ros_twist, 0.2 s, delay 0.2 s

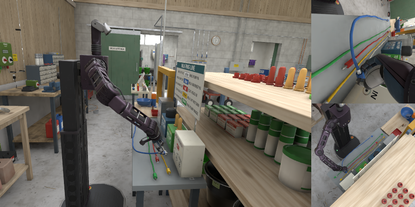R 464 -368 910, 55 -18 -82, -6 97 -25, 14, tips 13 27 104, 20 54 105, 5 52 105, -9 36 47, -18 35 43. Base. Camera 286 -1303 1431, 13 96 -24, 99 -12 6

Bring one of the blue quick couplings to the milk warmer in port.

twist: {linear: {x: 0.012, y: 0.002, z: -0.004}, angular: {x: 0.00, y: 0.00, z: 0.00}}
gripper: {position: 0.000}
thumb: {thumb_x: 0.000, thumb_y: 0.000, thumb_z: 0.000}
index: {index_x: 0.000, index_y: 0.000, index_z: 0.000}
middle: {middle_x: 0.000, middle_y: 0.000, middle_z: 0.000}
ring: {ring_x: 0.000, ring_y: 0.000, ring_z: 0.000}
little: {little_x: 0.000, little_y: 0.000, little_z: 0.000}
cmd_vel: {linear: {x: 0.000, y: 0.000}, angular: {z: 0.00}}
